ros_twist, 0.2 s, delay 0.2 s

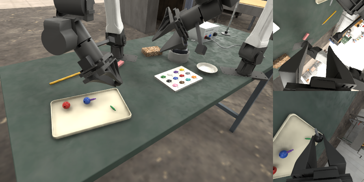R 379 -217 76, 15 58 -80, -6 81 58, 22. L 262 -105 166, -5 -81 -59, 29 -58 76, 50. Camera 790 -109 375, -78 -9 -61, -16 99 6

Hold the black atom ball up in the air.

right_twist: {linear: {x: 0.118, y: -0.087, z: -0.032}, angular: {x: -0.64, y: -0.30, z: 0.11}}
right_gripper: {position: 0.012}
left_twist: {linear: {x: -0.001, y: 0.002, z: 0.005}, angular: {x: 0.00, y: 0.00, z: 0.00}}
left_gripper: {position: 0.050}
